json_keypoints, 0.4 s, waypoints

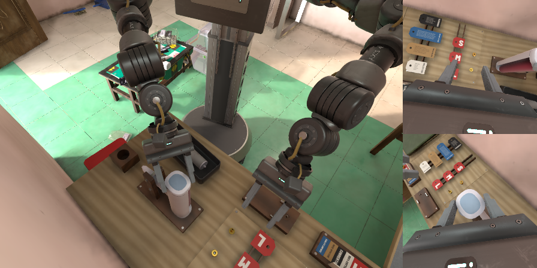R 752 128 206, 49 45 -75, 68 -73 0, 62. L 749 331 209, 57 -20 -80, -34 -94 0, 56. Base. Camera 956 261 736, -55 -21 -81, -38 93 2
{"right": {"points": [693.8, 73.8, 296.2, 724.2, 157.7, 206.1, 779.8, 97.6, 206.1]}, "left": {"points": [680.7, 355.7, 304.4, 736.3, 295.2, 209.0, 762.0, 367.2, 208.9]}, "base": [0.0, 0.0, 0.000]}

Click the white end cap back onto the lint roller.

{"right": {"points": [691.4, 72.9, 299.6, 716.4, 163.0, 209.7, 783.4, 90.4, 209.8]}, "left": {"points": [679.1, 355.4, 305.0, 734.9, 295.0, 209.7, 760.6, 366.9, 209.7]}}
